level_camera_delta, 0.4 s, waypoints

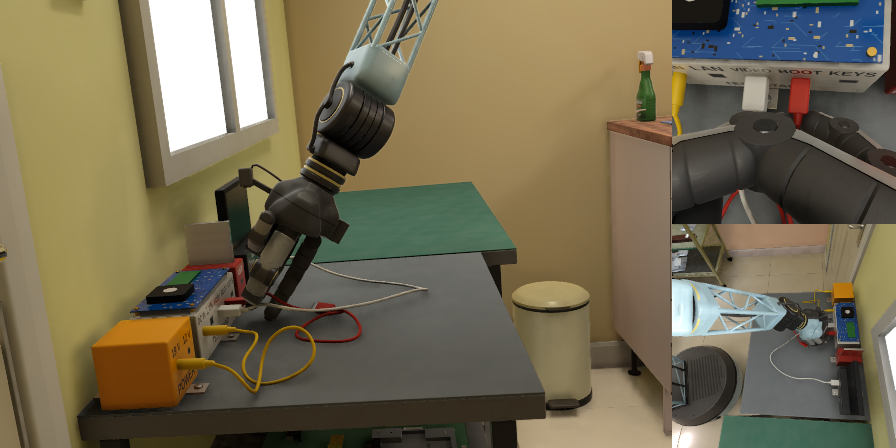R -140 278 938, -58 80 -13, 3 19 98, 4, tips 0 -3 165, 30 -54 61, 0 24 177, -30 29 179. Camera 1126, -2 20 98, 100 10 0

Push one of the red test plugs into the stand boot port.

R498499499500499501496t500500500i500501500m500497500r500501500
